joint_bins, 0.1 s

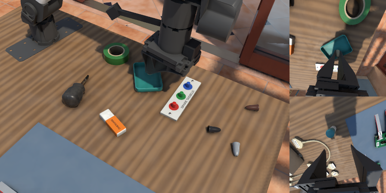R joints 1 28 70 85 91 4, 399 -296 121, -6 -2 -100, 5 100 -2, 75. L joints -11 21 100 61 90 -7, 356 365 33, -4 -1 -100, -8 100 0, 12. Camera 623 9 448, -40 52 -75, 76 64 3

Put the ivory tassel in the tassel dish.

128 128 128 128 128 128 255 128 128 132 123 128 128 28
